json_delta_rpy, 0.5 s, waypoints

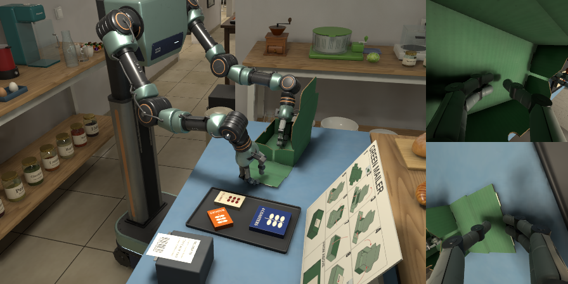R 625 -263 32, 21 36 -91, -31 -86 -42, 22, tips 0 -19 146, 12 18 147, -12 22 148. L 622 2 23, 7 -55 -83, 9 -83 55, 16, tips 0 19 146, 12 -14 145, -12 -14 145. Base. Camera 979 -1244 734, -41 77 -48, 89 46 -3

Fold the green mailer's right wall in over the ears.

{"right": {"position": {"x": 1.1, "y": 22.6, "z": 66.2}, "rotation": {"roll": 0.3, "pitch": 0.1, "yaw": 0.0}, "grip": 0.15, "thumb": {"thumb_x": 0.0, "thumb_y": -0.1, "thumb_z": -0.5}, "index": {"index_x": 0.0, "index_y": -0.3, "index_z": -0.1}, "middle": {"middle_x": 0.0, "middle_y": -7.5, "middle_z": -1.7}}, "left": {"position": {"x": -1.5, "y": -1.5, "z": -6.2}, "rotation": {"roll": -0.2, "pitch": 0.3, "yaw": -0.1}, "grip": 0.22, "thumb": {"thumb_x": 0.0, "thumb_y": 0.3, "thumb_z": 0.1}, "index": {"index_x": 0.0, "index_y": -11.4, "index_z": 4.1}, "middle": {"middle_x": 0.0, "middle_y": -11.4, "middle_z": 4.1}}, "base": {"forward": 0.0, "left": -0.1, "turn_left": 0.0}}
